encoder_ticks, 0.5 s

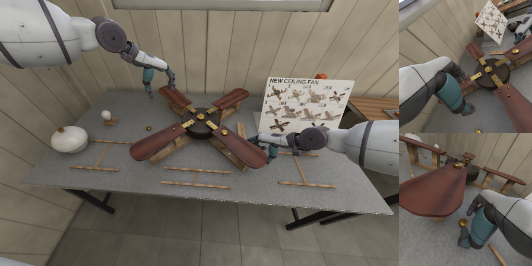R joints 122 60 -126 109 104 -19 -8, 639 -198 29, -14 21 -97, 71 70 5, 23, tips 24 28 134, 25 89 135, 9 54 93. L joints 143 62 -119 106 99 -44 1, 741 271 276, 0 0 -100, -77 64 0, 78, tips 21 -9 153, 30 -107 155, 6 -108 154. Torso joints 428. Base. Camera 216 12 619, 66 11 -75, 16 -99 0
3435,2727,617,3286,3233,1836,1952,23,24,28,134,25,89,135,9,54,93,3680,2751,693,3255,3174,1550,2061,78,21,-9,153,30,-107,155,6,-108,154,428,0,0,2048

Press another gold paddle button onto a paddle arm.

3391,2702,628,3264,3196,1862,1978,24,25,28,134,25,89,135,9,54,93,3679,2751,693,3254,3175,1551,2060,78,22,-9,153,30,-107,155,6,-108,154,429,0,0,2048
